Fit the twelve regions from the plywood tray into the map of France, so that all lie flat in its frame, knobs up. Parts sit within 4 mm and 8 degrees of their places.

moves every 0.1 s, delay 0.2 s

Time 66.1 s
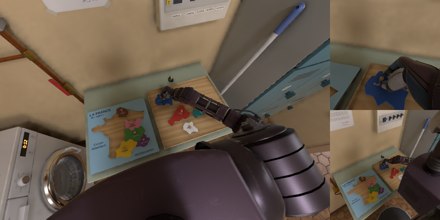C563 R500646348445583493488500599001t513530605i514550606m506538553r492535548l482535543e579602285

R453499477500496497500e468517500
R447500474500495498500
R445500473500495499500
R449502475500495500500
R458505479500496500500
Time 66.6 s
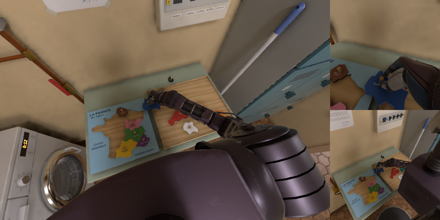C563 R479645338448585490482501598001t513530605i514550606m506538553r492536547l482535542e565609286

R468509484500497500500
R478513488
R488513493500499500500
R495510496
R498506499
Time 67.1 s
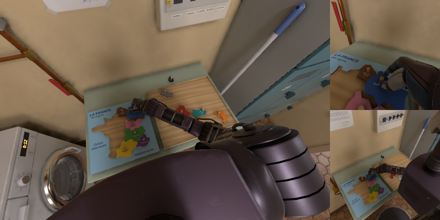C563 R459649328449585486476501597001t513530605i514550606m506538553r492536547l482535542e549615283

R499503499
hold
R499501499
R499500500
hold
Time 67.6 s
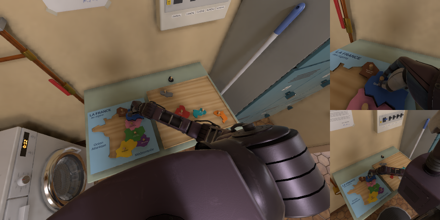C563 R458652327449585486475501597001t513530605i514550606m506538553r492536547l482535542e547615282

hold
hold
R499500500500501500500
R498501500500502499500
R498502499
R499503499
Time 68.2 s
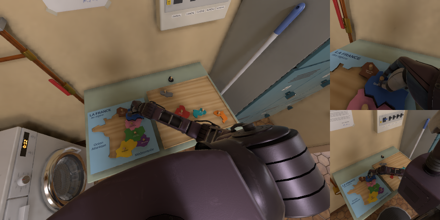C563 R457652327449585486476501597001t513530605i514550606m506538553r492536547l482535542e547615282

R500505500t503510497
R500505500
R499504499
R499503499
hold
